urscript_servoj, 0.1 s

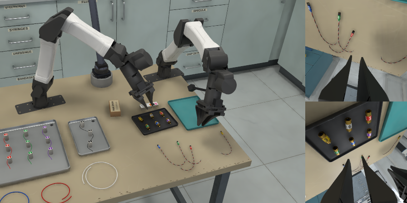R joints 52 14 105 23 102 53, 343 61 83, 54 34 -77, -3 92 39, 22. L joints 10 41 55 63 77 3, 536 178 100, 31 -28 -91, 20 95 -23, 16. Camera 1390 -555 991, -69 42 -59, 47 88 7
servoj([0.9096, 0.2429, 1.8363, 0.3973, 1.7866, 0.9238]) # right
rq_move(181) # right
servoj([0.1679, 0.7204, 0.9512, 1.0975, 1.3403, 0.0535]) # left
rq_move(200) # left

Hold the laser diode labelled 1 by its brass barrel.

servoj([1.0038, 0.3313, 1.7772, 0.3941, 1.8458, 1.0149]) # right
servoj([0.2195, 0.8547, 0.8043, 1.1606, 1.3756, 0.0325]) # left
